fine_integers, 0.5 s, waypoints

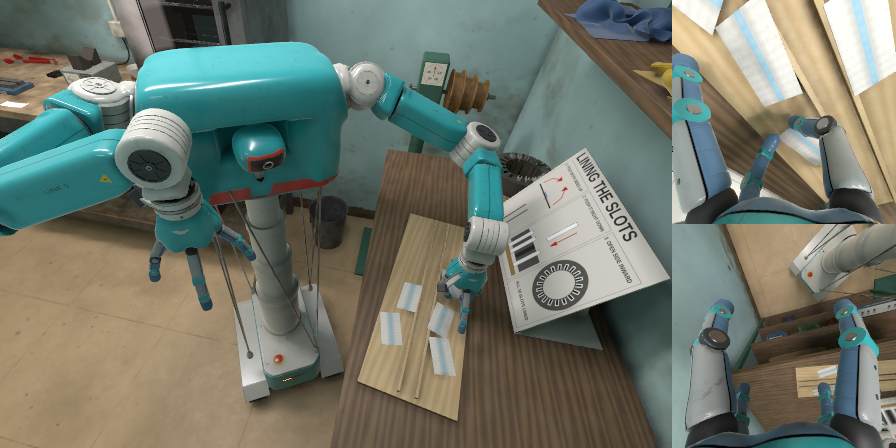R 402 -124 1184, 0 0 -100, 0 100 0, 126, tips 0 -73 123, 72 0 123, 0 72 123, -72 0 123. L 449 394 932, 1 2 -100, -46 -89 -2, 18, tips 0 16 123, 96 0 108, 0 -16 124, -96 0 108. Base. Camera 767 -35 1605, -66 24 -71, 31 95 3
40178,-12429,118434,3,-31385,34,12610,0,-7259,12320,7242,0,12326,0,7243,12326,-7241,0,12326,44890,39436,93204,-30343,7343,-18,1786,0,1558,12328,9582,0,10841,0,-1568,12360,-9648,0,10818,0,0,0

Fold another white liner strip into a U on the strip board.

40182,-12380,118499,4,-31395,13,12610,0,-7254,12323,7235,0,12329,0,7235,12329,-7235,0,12329,44407,39656,91806,-30352,7329,-41,1682,0,1511,12330,9534,0,10901,0,-1594,12281,-9609,0,10856,-2,6,0
